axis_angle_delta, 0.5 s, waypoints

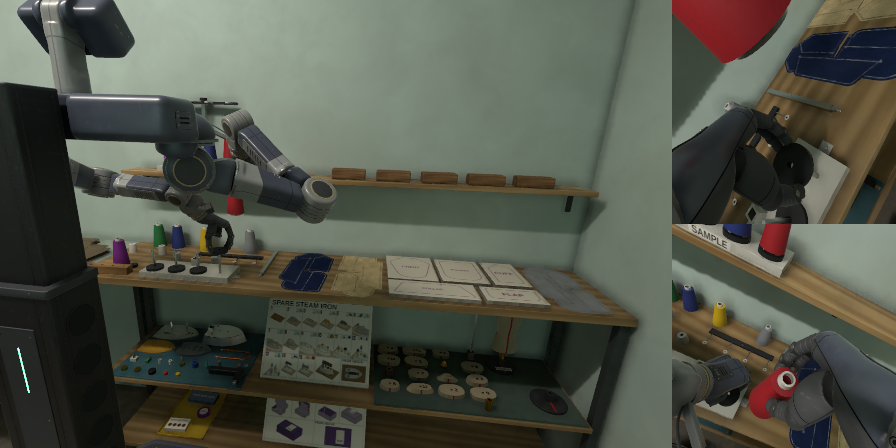R 399 -173 327, 0 25 -97, 100 0 0, 31, tips 16 22 124, 24 68 125, 6 69 125, -11 43 56, -22 42 51. L 421 -99 116, 2 -1 -100, -88 48 -2, 48, tips 15 -11 125, 24 -74 125, 7 -74 125, -10 -43 56, -22 -42 51. Base. Camera -632 -634 522, 96 12 -27, 14 -99 3

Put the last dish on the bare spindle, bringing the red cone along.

right position: 0.0 0.0 0.0; gripper: 1.6; thumb: 0.3 3.3 -1.1; index: -0.2 -1.7 -0.5; middle: 0.0 -1.7 -0.7; ring: 0.0 0.0 0.0; little: 0.1 0.0 0.1
left position: 0.1 0.2 -1.1; gripper: 3.4; thumb: 0.1 -2.0 -0.2; index: -0.1 0.8 -0.1; middle: 0.0 0.8 -0.2; ring: 0.0 0.0 0.0; little: 0.0 0.0 0.0
base: 0.0 0.0 0.0
